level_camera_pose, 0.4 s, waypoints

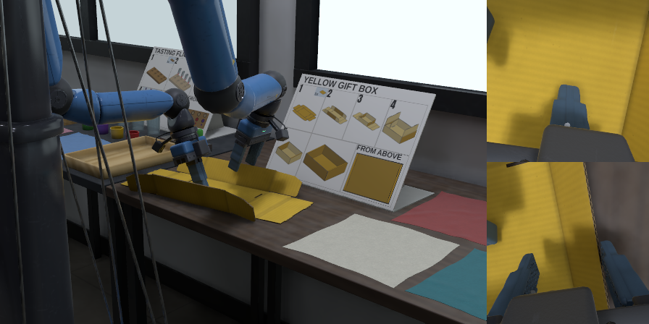R 2 489 1615, -31 94 15, 56 5 83, 69. L -100 534 1550, 32 93 -21, -54 0 -84, 0. Base. Camera 553, 0 29 96, 100 -1 0
R500622654469594515556505583069 L475634638532593479446500416000 B500500500

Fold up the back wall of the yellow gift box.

R498619650467594513556508583067 L475636637531593480446500416000
